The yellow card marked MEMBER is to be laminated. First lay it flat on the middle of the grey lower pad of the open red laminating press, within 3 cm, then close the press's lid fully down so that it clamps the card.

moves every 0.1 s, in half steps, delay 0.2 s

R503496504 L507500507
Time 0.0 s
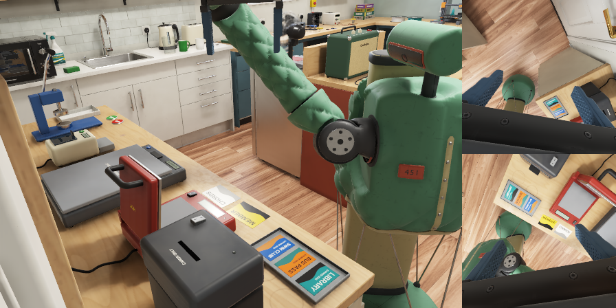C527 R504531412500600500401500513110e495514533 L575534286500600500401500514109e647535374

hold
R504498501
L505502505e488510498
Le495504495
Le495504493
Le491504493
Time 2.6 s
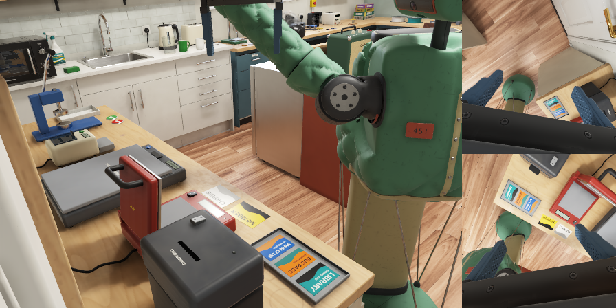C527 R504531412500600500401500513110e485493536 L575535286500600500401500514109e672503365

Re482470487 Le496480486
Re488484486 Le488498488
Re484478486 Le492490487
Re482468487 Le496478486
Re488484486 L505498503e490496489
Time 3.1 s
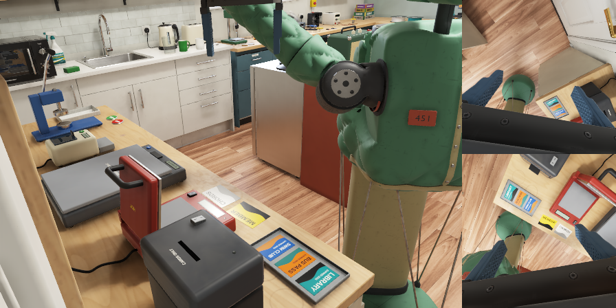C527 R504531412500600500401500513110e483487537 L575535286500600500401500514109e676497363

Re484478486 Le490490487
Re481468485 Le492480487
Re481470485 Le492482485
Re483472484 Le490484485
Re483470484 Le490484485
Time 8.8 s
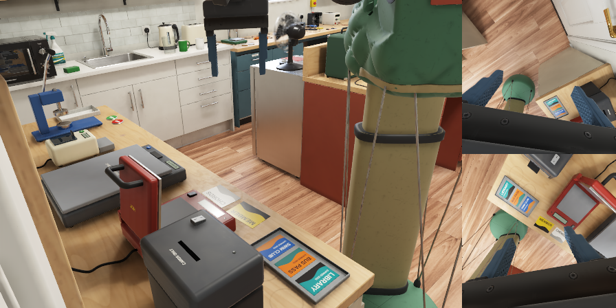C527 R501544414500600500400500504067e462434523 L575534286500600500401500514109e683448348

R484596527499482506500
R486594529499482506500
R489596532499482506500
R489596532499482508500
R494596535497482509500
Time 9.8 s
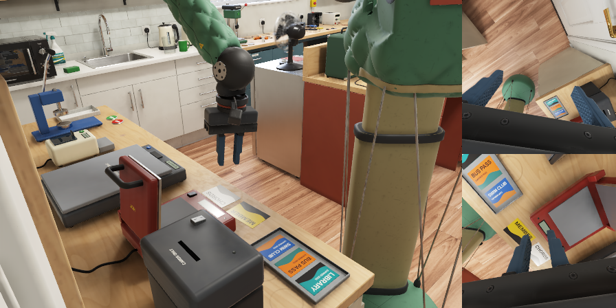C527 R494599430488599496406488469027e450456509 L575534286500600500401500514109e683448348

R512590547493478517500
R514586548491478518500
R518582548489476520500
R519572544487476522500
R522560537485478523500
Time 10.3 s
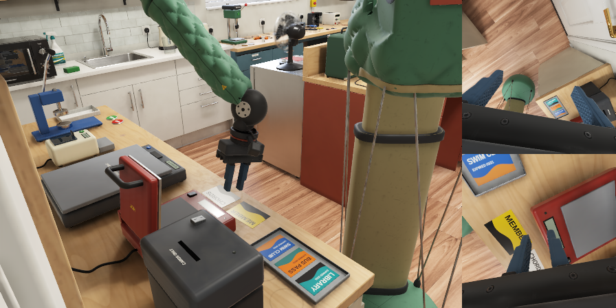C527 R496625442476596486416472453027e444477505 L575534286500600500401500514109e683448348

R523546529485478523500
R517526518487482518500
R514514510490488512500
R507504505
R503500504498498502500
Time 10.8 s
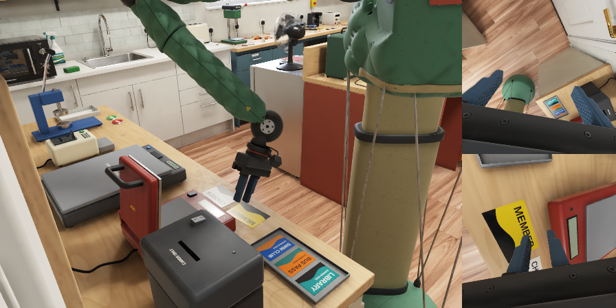C527 R501638449463587468434451443027e442500505 L575534286500600500401500514109e683448348

hold
hold
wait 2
R504494501
R505494503
hold
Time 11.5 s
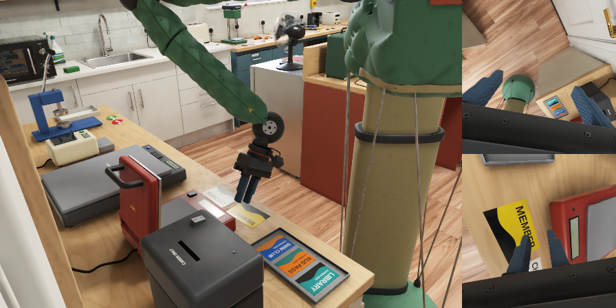C527 R501639450462586466435450443027e442502506 L575534286500600500401500514109e683448348

hold
R502504502497500505500
R502510502491500509500
R500520502486500514500
R500526502485500519500
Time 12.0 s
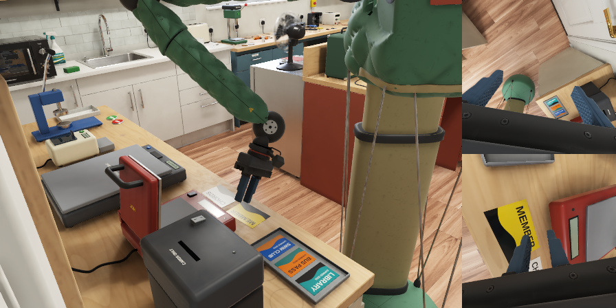C527 R501639450461586466436448443027e442503506 L575534286500600500401500514109e683448348

R502526502487500518500
R504522501488500514500
R504518501491500509500
R505512503495500507500
R514504510493500507500
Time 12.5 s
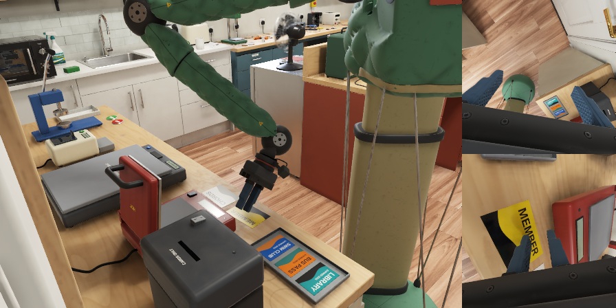C527 R501646450450574456444433450027e444519507 L575534286500600500401500514109e683448348

R521500517491500509500
R530500526491500509500
R537498531493500509500
R537498531493500509500
R537498531491500509500
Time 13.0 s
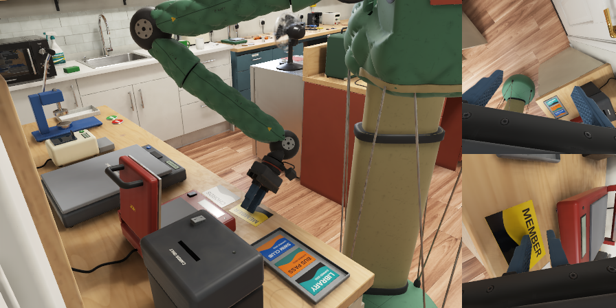C527 R505647452444567450450426456025e446528509 L575534286500600500401500514109e683448348

R533500527491500509500
R526498522493500507500
R518490513495500505500
R511482508
R524482521
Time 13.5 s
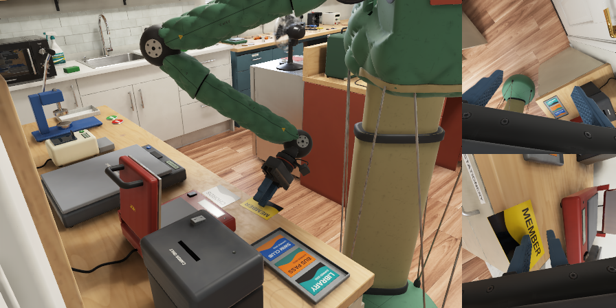C527 R514647459439558446456419461026e450540513 L575534286500600500401500514109e683448348

R540490536
R547502541
R541514538
R526526524
R509534507
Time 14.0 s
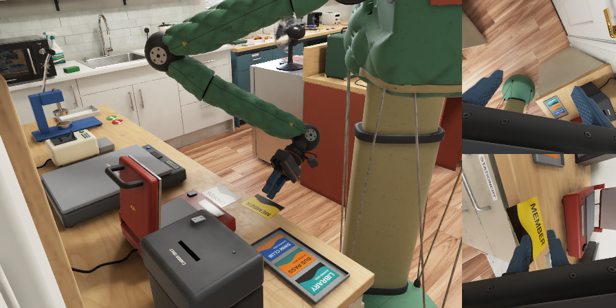C527 R521645466439557446457418462027e452545516 L575534286500600500401500514109e683448348

R493530493
R481520483
R478508479
R481498483
R489494492
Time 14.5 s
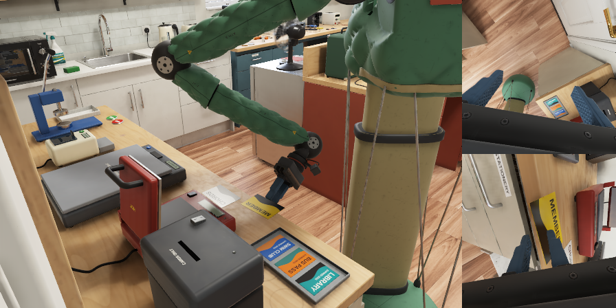C527 R522653467439557445457418462027e455551517 L575534286500600500401500514109e683448348

hold
hold
R505498503500500500473
hold
hold
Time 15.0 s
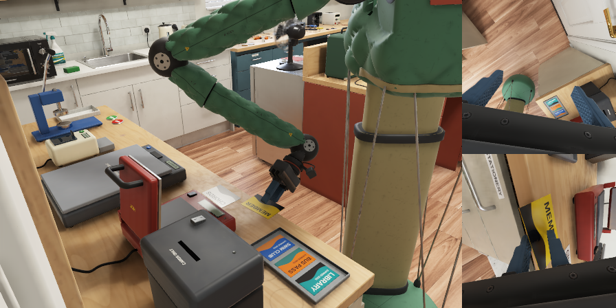C527 R519653464439557446457418462027e454549516 L575534286500600500401500514109e683448348

hold
hold
hold
R498486500
R495468497
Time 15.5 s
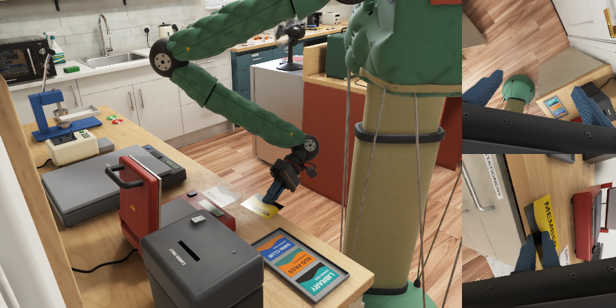C527 R519652464438556445458417463011e454549516 L575534286500600500401500514109e683448348

R493454493
R487446492502500500500
R471432486498500502500
R456418479493500507500
R443418473491502509500
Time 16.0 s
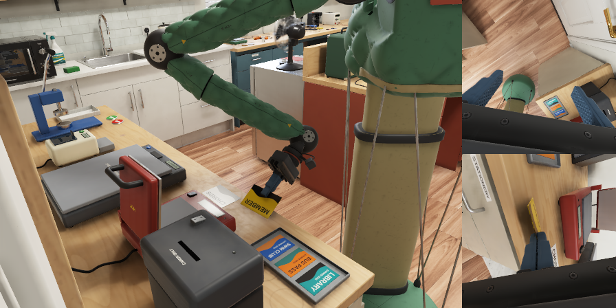C527 R517643463438556445458417463000e451541515 L575534286500600500401500514109e683448348

R434430470493504507500
R426450465
R417466463500502500500
R412480459502504498500
R412490457503504495500
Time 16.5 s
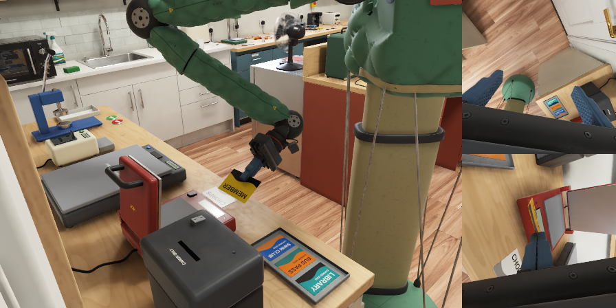C527 R500624455434550444462413468000e444517509 L575534286500600500401500514109e683448348

R411494460503502495500
R413492461503502495500
R415496461505504495500e502442498
R416504459505504495500
R430520465503502495500
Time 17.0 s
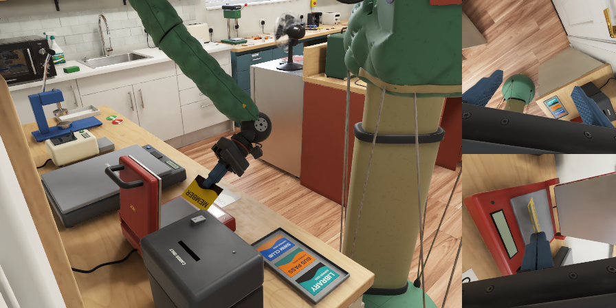C527 R475622443434554447458416466000e442493504 L575534286500600500401500514109e683448348

R447532474
R469530485
R487520492
R498508498
hold
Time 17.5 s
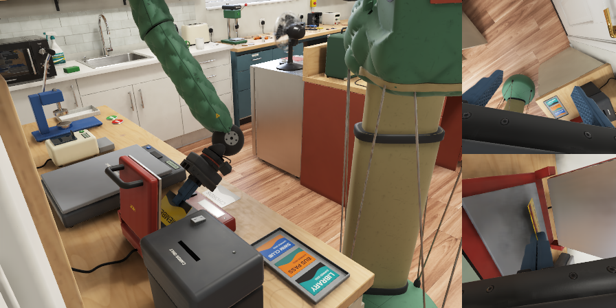C527 R458628434435557449455418465000e443490505 L575534286500600500401500514109e683447348

hold
hold
R502498502500500500540
R502498502500500500540
R502498502500500500540
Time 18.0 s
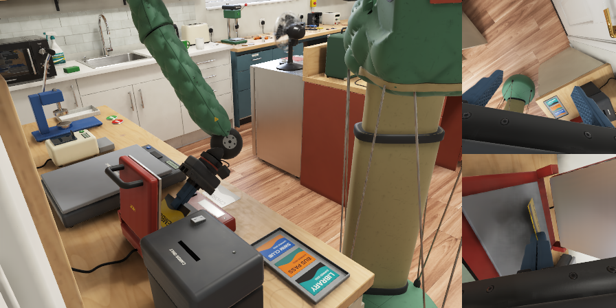C527 R457630434435557449455418465000e442491505 L575534286500600500401500514109e683447348

R502496502500500500540
R502496502500500500523
hold
hold
hold
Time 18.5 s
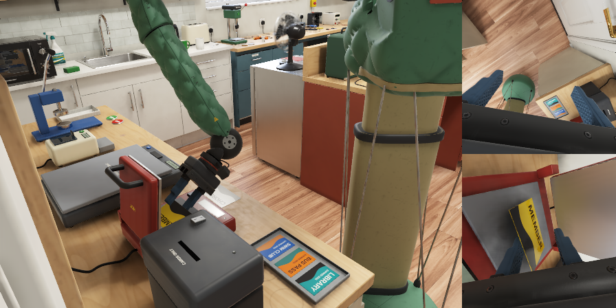C527 R457630433435557450455418465048e442491505 L575534286500600500401500514109e683447348

R507498505505500493500
R512500510512500486500
R516502514517500479500
R521502515520500474500
R518496513519500477500
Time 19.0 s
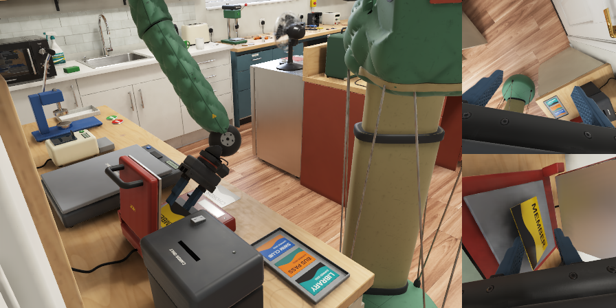C527 R459631435440565453449424460048e443488504 L575534286500600500401500514109e683447348

R514484512515500479500
R507456507513500482500
R500426502514500484488
R496404499514500484500
R495394495514500484500
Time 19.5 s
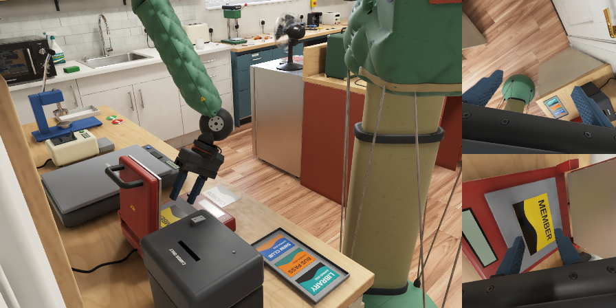C527 R461625437455582465435443450048e445473503 L575534286500600500401500514109e683447348

R490390489512500484500
R484394486510500486500
R477398483510500488500e569368434
R470404478510500488500e578372405
R452428463508500489500e571402375
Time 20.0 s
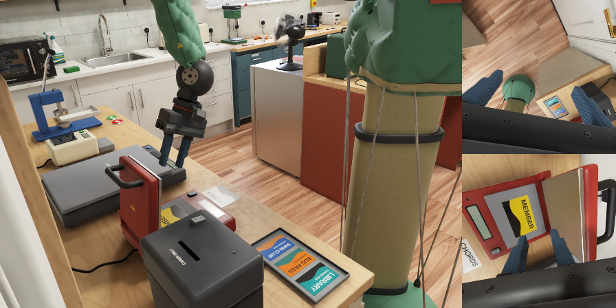C527 R458597434467591475428459444036e457435499 L575534286500600500401500514109e683447348

R433452448506498489500
R425482439507498491500
R426500441505500493500
R440506453503500495500
R461504474502500498500
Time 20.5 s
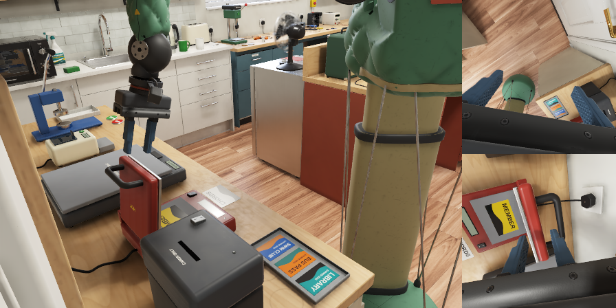C527 R441584421476595482425470441036e476411470 L575534286500600500401500514109e683448348

R480498491
R496494503
R503492506
hold
hold
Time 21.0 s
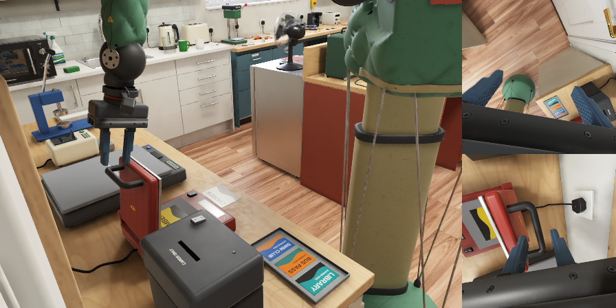C527 R434585415478596483424472441036e478412455 L575534286500600500401500514109e684447348

R500498500
R498498500
hold
hold
hold
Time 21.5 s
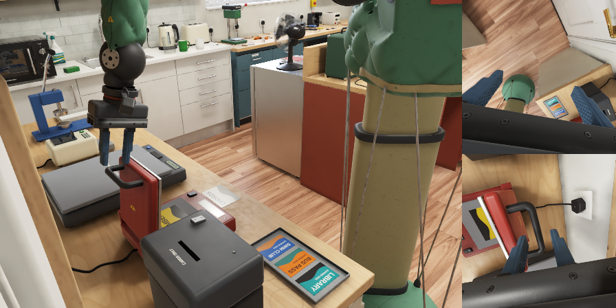C527 R433585414478596483424472441036e478413454 L575535286500600500401500514109e683447348

hold
R503496504
R500506502
R498520502
R494534501
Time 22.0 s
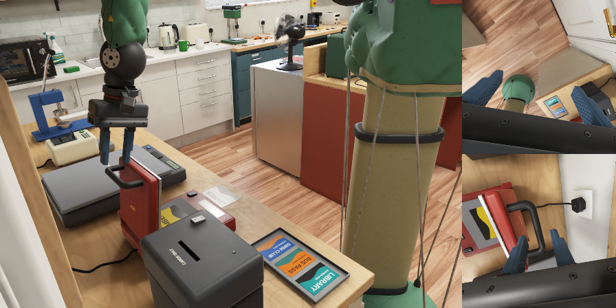C527 R433585415478596483424472441036e478412454 L575534286500600500401500514109e684447348

R492542499
R493540497500500500500
R496530499
R500514500
R502502502
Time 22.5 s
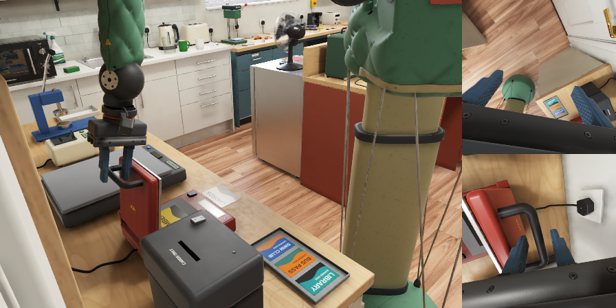C527 R431596414478596483424473441036e471421454 L575534286500600500401500514109e683447348

hold
hold
R502496502500500500464
hold
hold
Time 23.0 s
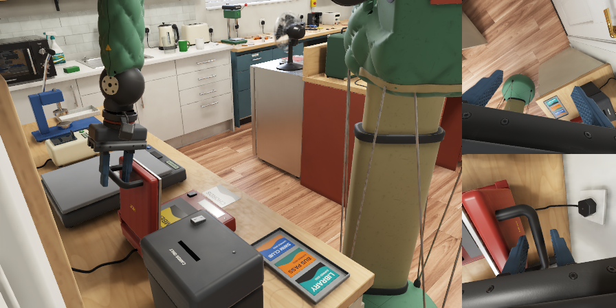C527 R431597414478596483424473441036e469424455 L575534286500600500401500514109e684447348

hold
hold
hold
hold
hold
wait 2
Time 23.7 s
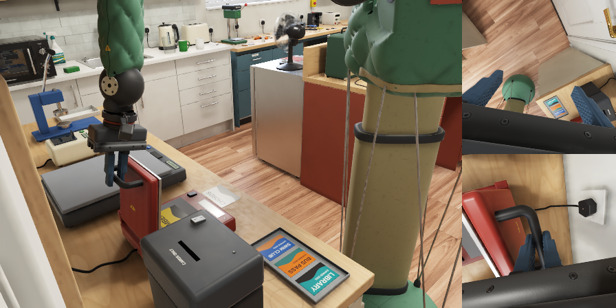C527 R431598413479596483424473441014e470424454 L575534286500600500401500514109e684447348

R503494506
R505492505
hold
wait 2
R517490518497498505500
R533488531495498509500
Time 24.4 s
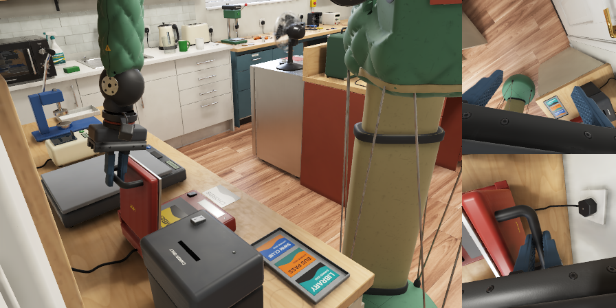C527 R431598413478596483424473441014e470423455 L575534286500600500401500514109e684447348

R545490543493500509500e471520571
R554496548492498511500e469528574 L503494506
R559504549492498511500e466542578
R557510550492500511500e466552568 L504498501
R556520548494500513500e464560556
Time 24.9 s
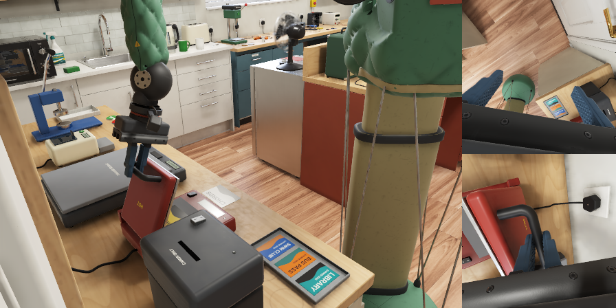C527 R441597421470592476427461444014e463427479 L575534286500600500401500514109e684447348

R552526544494498513500e465568548
R549534543492498513500e465574536
R549540541492498513500
R544546537492498513500
R542552534492500511500
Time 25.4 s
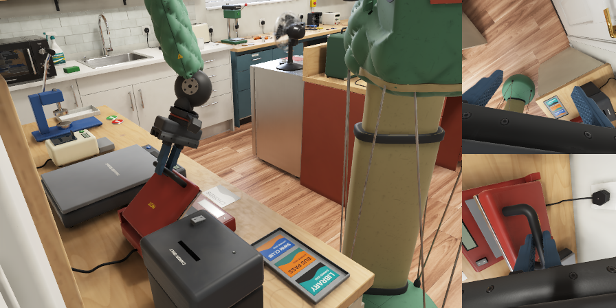C527 R455604432459585468432448448014e454441500 L575534286500600500401500514109e684447348

R535554531494500511500
R530554526494500511500
R522544521495498509500
R515532516497498507500
R510522511499500506500
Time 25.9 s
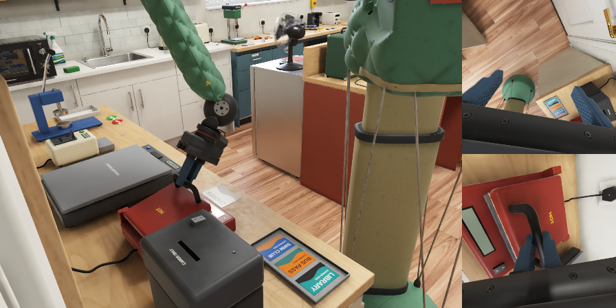C527 R464618439450577461439436453014e447464504 L575534286500600500401500514109e683448348

R509518509499500504500
R507510507500500502500
R505506507
hold
hold
R505506507502500500522
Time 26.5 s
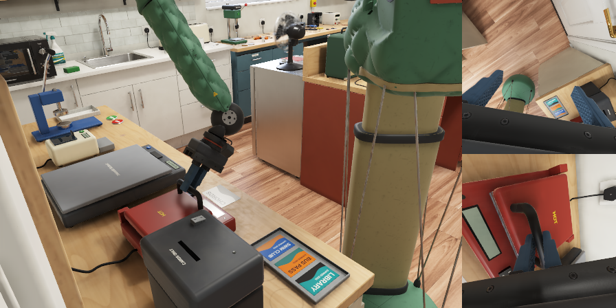C527 R465622440447574458442432455014e445473504 L575534286500600500401500514109e683447348

hold
hold
hold
R505492503
R516476512
R524458521502500498500
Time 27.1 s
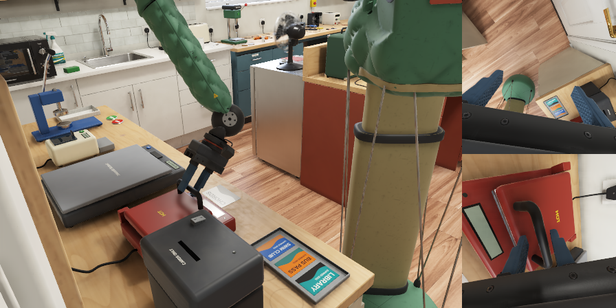C527 R465623441447574459441433455036e444474504 L575534286500600500401500514109e683448348

R519440531508500489500
R506428540515500481500
R494434539519500477500
R486440537520500474500
R484452527517500477500
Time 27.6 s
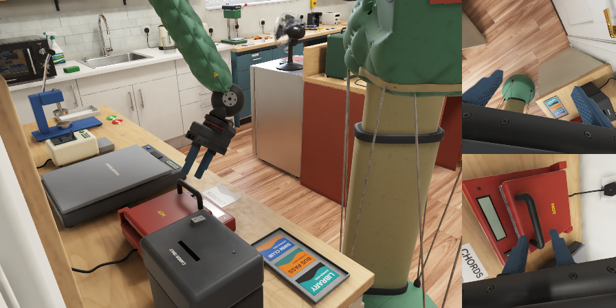C527 R468611447453580464437440451036e449455503 L575534286500600500401500514109e684447348

R489468518512500484500
R494482511507500491500
hold
hold
hold
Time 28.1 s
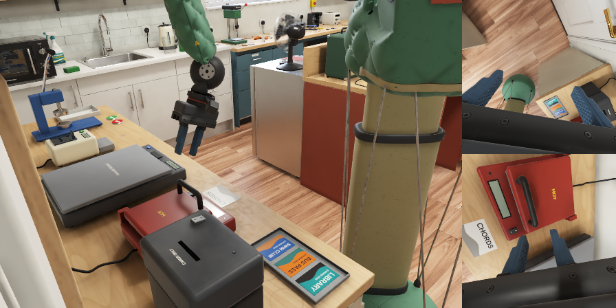C527 R465601453468591475428459444036e460431500 L575534286500600500401500514109e683448348

hold
hold
hold
hold
hold
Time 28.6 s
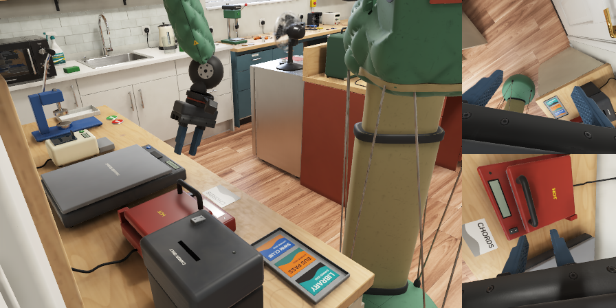C527 R465601453468591475428459444036e460431500 L575534286500600500401500514109e683447348

hold
hold
hold
hold
hold
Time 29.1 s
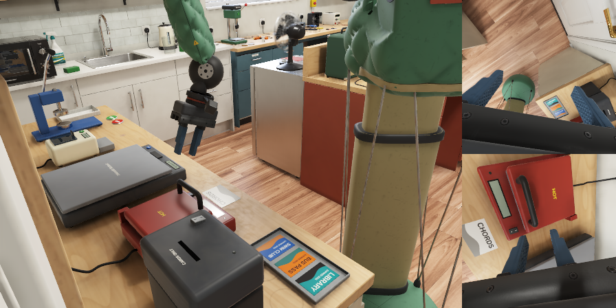C527 R465601453468591475428459444036e460431500 L575534286500600500401500514109e683448348

hold
hold
hold
hold
hold
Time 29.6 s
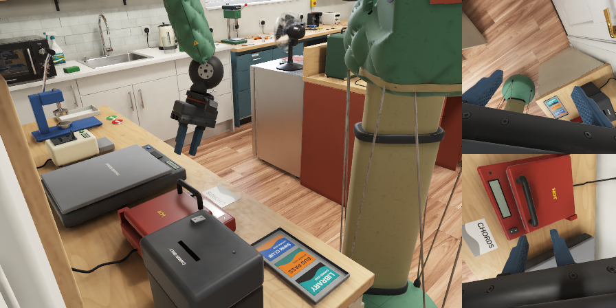C527 R465601453468591475428459444036e460431500 L575534286500600500401500514109e683448348

done
